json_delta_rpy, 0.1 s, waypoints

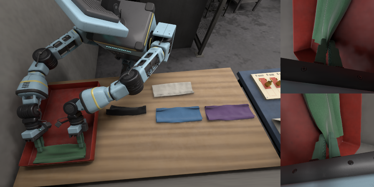R 815 -186 874, 65 30 -69, 63 29 72, 8. L 725 6 875, 66 30 -69, -62 -29 -73, 7. Base. Camera 727 364 1597, -46 -20 -86, -34 94 -4

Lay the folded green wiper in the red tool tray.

{"right": {"position": {"x": -0.1, "y": -0.1, "z": 0.1}, "rotation": {"roll": 0.4, "pitch": -0.6, "yaw": -0.1}, "grip": 0.18}, "left": {"position": {"x": 0.8, "y": -0.8, "z": 0.8}, "rotation": {"roll": 0.2, "pitch": -0.5, "yaw": 0.1}, "grip": 0.19}, "base": {"forward": -0.2, "left": 0.1, "turn_left": 0.0}}
